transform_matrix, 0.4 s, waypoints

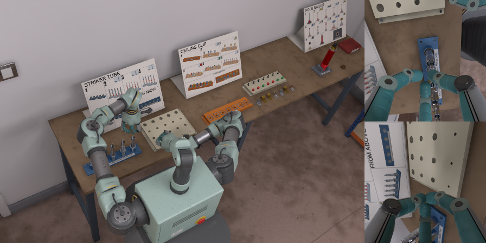R 470 -211 93, 78 0 -63, -54 49 -68, 0, tips 0 -6 146, 8 4 146, -7 4 146. L 531 -73 172, 0 0 -100, -92 -38 0, 9, tips 0 13 147, 11 -6 146, -11 -6 147. Base. Camera -476 455 1687, 48 -40 -78, -52 -85 11
right matrix: -0.313 -0.544 0.779 0.470 -0.869 0.495 -0.004 -0.211 -0.383 -0.678 -0.627 0.093; gripper: 0.000; thumb: 0.000 -0.006 0.146; index: 0.008 0.004 0.146; middle: -0.007 0.004 0.146
left matrix: 0.381 -0.925 -0.002 0.531 -0.925 -0.381 0.001 -0.073 -0.002 0.002 -1.000 0.172; gripper: 0.009; thumb: 0.000 0.013 0.147; index: 0.011 -0.006 0.146; middle: -0.011 -0.006 0.147
base: 0.000 0.000 0.000

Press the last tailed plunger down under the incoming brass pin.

right matrix: -0.161 -0.280 0.947 0.466 -0.866 0.501 0.001 -0.144 -0.474 -0.819 -0.323 0.104; thumb: 0.000 -0.002 0.144; index: 0.002 0.002 0.143; middle: -0.001 0.001 0.144
left matrix: 0.381 -0.925 -0.002 0.532 -0.925 -0.381 0.000 -0.073 -0.001 0.002 -1.000 0.171; gripper: 0.010; thumb: 0.000 0.014 0.147; index: 0.011 -0.007 0.147; middle: -0.011 -0.007 0.147
